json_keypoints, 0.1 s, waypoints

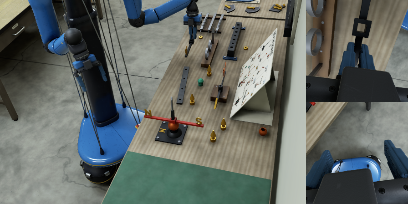R 405 -172 244, 42 6 -91, 3 -100 -5, 94. L 213 514 123, 18 -12 -98, -76 -65 -6, 12. Base. Camera 1649 -531 1214, -67 34 -66, 53 85 -9
{"right": {"points": [354.2, -178.8, 353.1, 402.9, -115.0, 247.3, 406.2, -228.8, 241.5]}, "left": {"points": [191.9, 528.7, 240.6, 200.8, 503.7, 122.5, 225.0, 524.2, 124.2]}, "base": [0.0, 0.0, 0.000]}

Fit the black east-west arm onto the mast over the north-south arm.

{"right": {"points": [354.0, -179.4, 353.0, 402.7, -115.5, 247.3, 406.0, -229.3, 241.4]}, "left": {"points": [233.6, 506.7, 262.6, 251.7, 488.3, 145.0, 266.7, 501.3, 147.0]}, "base": [0.1, 0.3, 0.000]}
